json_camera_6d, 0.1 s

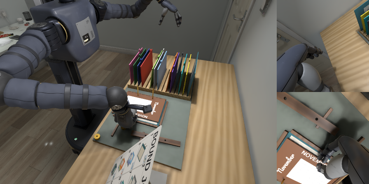R -16 98 694, 30 -13 95, -16 97 18, 6, tips 15 36 123, 21 57 126, 6 56 125, -10 40 60, -19 35 59. L 196 -433 998, 2 76 65, -96 -18 23, 96, tips 15 12 123, 21 -106 124, 4 -106 125, -12 -107 122, -28 -104 102. Base. Camera 578, -2 -76 -65
{"right": {"position": [-0.016, 0.098, 0.694], "rotation": [0.941, 0.209, -0.267, -0.164, 0.970, 0.181], "gripper": 0.006, "thumb": [0.015, 0.036, 0.123], "index": [0.021, 0.057, 0.126], "middle": [0.006, 0.056, 0.125], "ring": [-0.010, 0.040, 0.060], "little": [-0.019, 0.035, 0.059]}, "left": {"position": [0.196, -0.433, 0.998], "rotation": [-0.290, 0.630, -0.720, -0.957, -0.177, 0.231], "gripper": 0.096, "thumb": [0.015, 0.012, 0.123], "index": [0.021, -0.106, 0.124], "middle": [0.004, -0.106, 0.125], "ring": [-0.012, -0.107, 0.122], "little": [-0.028, -0.104, 0.102]}, "base": [0.000, 0.000, 0.000]}

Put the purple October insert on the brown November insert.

{"right": {"position": [-0.018, 0.087, 0.676], "rotation": [0.941, 0.208, -0.268, -0.162, 0.970, 0.181], "gripper": 0.007, "thumb": [0.015, 0.036, 0.124], "index": [0.022, 0.058, 0.126], "middle": [0.006, 0.057, 0.126], "ring": [-0.010, 0.040, 0.062], "little": [-0.020, 0.037, 0.059]}, "left": {"position": [0.196, -0.433, 0.998], "rotation": [-0.290, 0.630, -0.720, -0.957, -0.177, 0.231], "gripper": 0.096, "thumb": [0.015, 0.012, 0.123], "index": [0.021, -0.106, 0.124], "middle": [0.004, -0.106, 0.125], "ring": [-0.012, -0.107, 0.122], "little": [-0.028, -0.104, 0.102]}, "base": [0.000, 0.000, 0.000]}
